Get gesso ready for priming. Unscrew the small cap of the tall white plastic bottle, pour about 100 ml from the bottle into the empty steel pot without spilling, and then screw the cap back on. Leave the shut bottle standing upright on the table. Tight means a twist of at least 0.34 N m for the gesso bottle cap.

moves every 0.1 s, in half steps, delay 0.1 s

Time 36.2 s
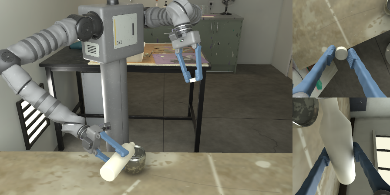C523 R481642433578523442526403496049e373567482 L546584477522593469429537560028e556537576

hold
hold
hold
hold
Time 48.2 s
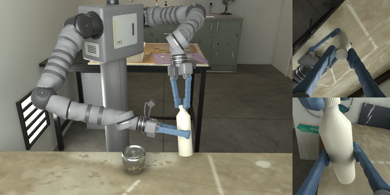C523 R543639475598516489495466406049e399605488 L537615484507594466541466416028e562534582

R499498504501482506500e498544543 L502502500512642447500
R499500504499482506500e501542539 L500502500512642447500
R497500503499482506500e504536534 L500504500512640449500
R496500501499484506500 L499504498511632453500
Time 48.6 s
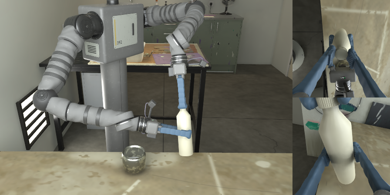C523 R544639475598520499506466406049e399611494 L537615484508594466462471412028e561531581

R498500501499484506500 L500502498510618457500
R498498501499486504500 L500500498509598463500
R500498502500488502500 L500500500507580469500
R500498502500492502500 L502500500506560477500
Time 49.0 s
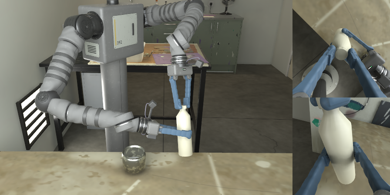C523 R543639475597523506514466407049e401612494 L537615483507594466413489451028e560529581

R500498502500492502500 L502502500504544482500
L502502500502528490500
hold
L502500500501510496500
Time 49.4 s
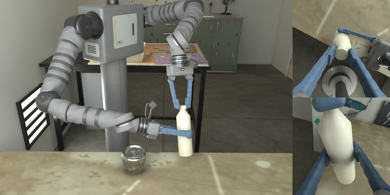C523 R543639476597523508516466407049e401612494 L537615483507594466404497471028e559528581

hold
hold
hold
hold
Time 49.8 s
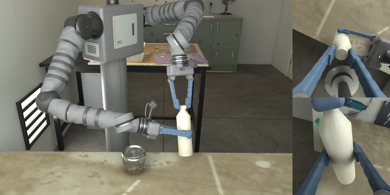C523 R543639476597523508516466407049e401612494 L537615483507594466404497473028e559528581

L500502500
hold
hold
hold
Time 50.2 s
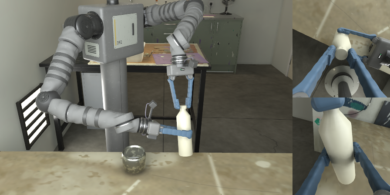C523 R543639475597523508516466407049e401612494 L537615483507594466404497473028e559528581

hold
hold
L500500500500504498534
hold
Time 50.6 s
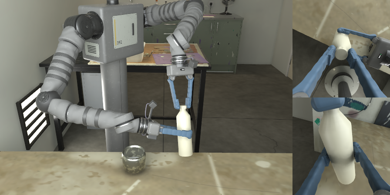C523 R543639475597523508516466407049e401612494 L537615483507594466404497473028e559528581

hold
hold
hold
hold
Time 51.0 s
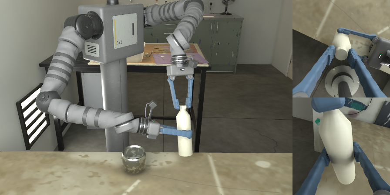C523 R543639476597523510518466408049e401612494 L537615483507594466403498474052e559528581

hold
L500494502
L499488506
R505502495502502500500 L500472516
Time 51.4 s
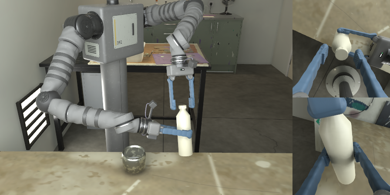C523 R543639476597523510518466408049e401612494 L537615483507594466403498475062e559528581

R513502487506504501500 L501458529
R530506468514506503500 L505448548
R549510448522510503500 L511442568
R568514428528514504500 L518442590
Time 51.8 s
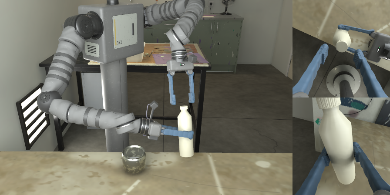C523 R546640473597524509516470406049e406612493 L538608488507594466403498475062e563521586

R583518411534518504500 L524444608
R588520408535520506500 L525452613
R583522411535520506500 L524458608
R568526428530516505500 L520468589
